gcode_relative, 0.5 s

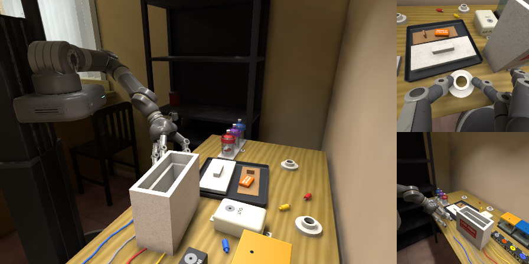R 467 -48 79, 50 -48 -72, -67 -74 2, 39, tips 0 -32 176, 30 109 169, 0 30 178, -30 109 169. Base. Camera 477 -831 478, 7 93 -35, 100 -8 -1

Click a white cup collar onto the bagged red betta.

G91 G1 X96.7 Y70.4 Z65.7 A0.2 B-0.2 C13.2 S24.3
M100 (index) 0.0 -7.2 4.2
M100 (ring) 0.0 -9.5 4.7
